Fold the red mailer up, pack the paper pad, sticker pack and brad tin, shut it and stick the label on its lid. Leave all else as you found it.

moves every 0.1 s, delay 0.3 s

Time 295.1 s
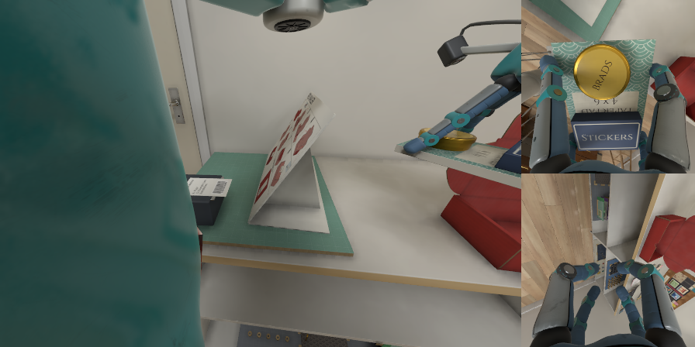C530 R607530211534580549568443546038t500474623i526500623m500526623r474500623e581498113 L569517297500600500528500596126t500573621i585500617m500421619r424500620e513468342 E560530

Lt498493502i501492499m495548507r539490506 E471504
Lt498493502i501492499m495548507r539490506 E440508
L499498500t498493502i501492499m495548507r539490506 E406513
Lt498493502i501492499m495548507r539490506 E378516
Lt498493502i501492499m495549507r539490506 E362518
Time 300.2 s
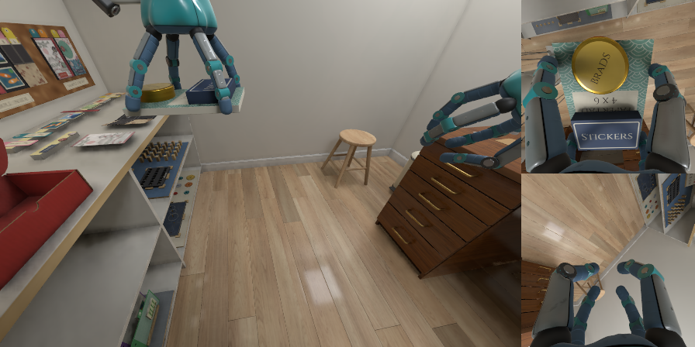C538 R570527313475580554495443582038t500474623i526500623m500526623r474500623e642495238 L476514323500600500431500572126t500572622i585500617m500421619r424500620e409465293 E500538

Lt498496501i497490502m496549507r538488506 B576479527
Lt498497501i497490502m496549507r538488506 B576480528
L499497498t498497501i497490502m496549507r538488506 B576482528
Lt498497501i497490502m496549507r538488506 B574483528
Lt498496501i497490502m496549507r538488506 B571485529
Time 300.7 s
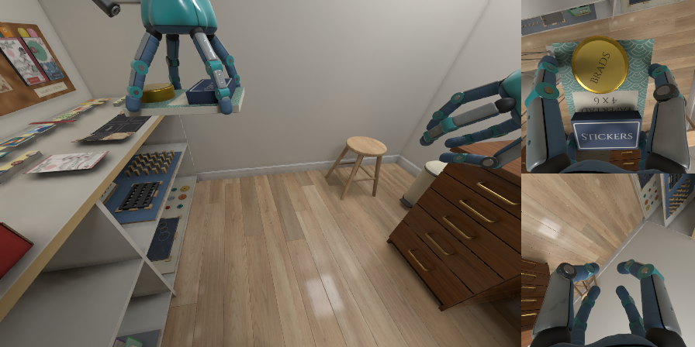C538 R570528313475580554495443582038t500474623i526500623m500526623r474500623e642495238 L476514323500600500431500572126t500572621i585500617m500421619r424500620e409465293 E500538

Lt498496501i497490502m496549507r538488506 B567486529
Lt498497501i497490501m496549507r538488506 B563487528
Lt498497501i497490501m496549507r538488506 B558488528
Lt498497501i497490501m496549507r538488506 B553489528
Lt498496501i497490502m496549507r538488506 B547490528
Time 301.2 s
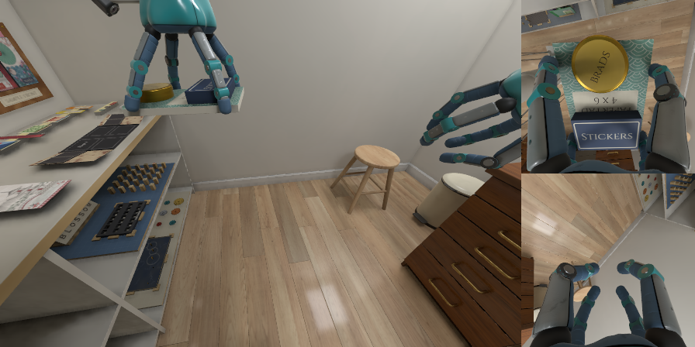C538 R570528313475580554495443582038t500474623i526500623m500526623r474500623e642495238 L476514323500600500431500572126t500572621i585500617m500421619r424500620e409465293 E500538

R499498498 Lt498496501i497490502m496549507r538488506 B540491528
Lt498496501i497490502m496549507r538488506 B534492528
Lt498497501i497490502m496549507r538488506 B527492528
Lt498497501i497490502m496549507r538488506 B519492528
Lt498497501i497490502m496549507r538488506 B511493525
